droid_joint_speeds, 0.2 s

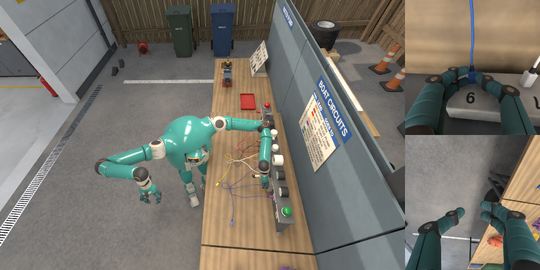R joints 125 109 -80 126 110 -100 -27, 341 -370 1155, 21 -9 -97, 33 94 -2, 28, tips 0 -23 145, 12 22 147, -12 22 147. L joints 62 76 -55 105 71 -80 8, 492 361 866, 19 11 -98, -80 59 -8, 9, tips 0 12 145, 12 -14 146, -12 -13 146. Torso joints 465. Base. Camera 827 -228 2197, -57 24 -78, 46 88 -7

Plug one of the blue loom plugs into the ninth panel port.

[0.00, 0.00, 0.00, 0.00, 0.00, 0.00, 0.00, 0.78, 0.000, 0.000, 0.000, 0.000, 0.000, 0.000, 0.000, 0.000, 0.000, 0.00, 0.00, 0.00, 0.02, -0.01, -0.01, 0.02, 0.96, 0.000, 0.126, 0.065, 0.000, -0.108, 0.045, 0.000, -0.105, 0.045, 0.000, 0.000, 0.000, 0.00]
